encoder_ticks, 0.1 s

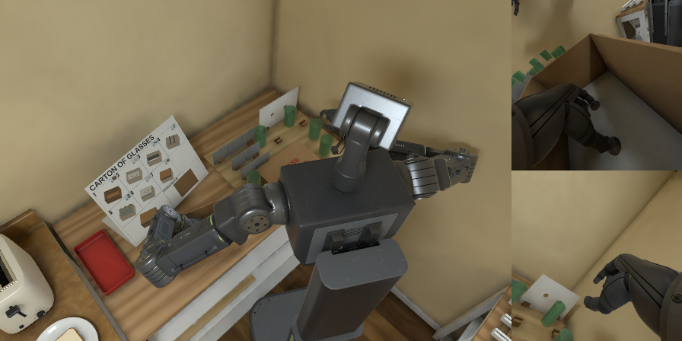R joints 31 59 -60 129 -27 -48 84, 515 -148 1167, 69 19 -70, 68 18 71, 15, tips 13 20 104, 13 59 105, 5 36 62, -8 34 56, -18 33 50. L joints -14 58 -18 85 102 -62 -92, 276 362 882, -16 -5 -99, -21 98 -1, 45, tips 13 0 105, 13 -78 105, 5 -36 62, -8 -35 55, -18 -33 50. Torso joints 933. Base. Camera -378 305 2173, 58 -13 -81, -21 -98 0
2397,2714,1364,3514,1745,1504,3008,15,13,20,104,13,59,105,5,36,62,-8,34,56,-18,33,50,1888,2712,1838,3012,3206,1346,1000,45,13,0,105,13,-78,105,5,-36,62,-8,-35,55,-18,-33,50,933,0,0,2048

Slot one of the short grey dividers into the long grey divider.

2397,2714,1364,3514,1745,1504,3008,15,13,19,104,13,59,105,5,36,62,-8,34,56,-18,33,50,1885,2716,1840,3018,3206,1348,1003,45,13,0,105,13,-78,105,5,-36,62,-8,-34,56,-18,-33,50,933,0,0,2048
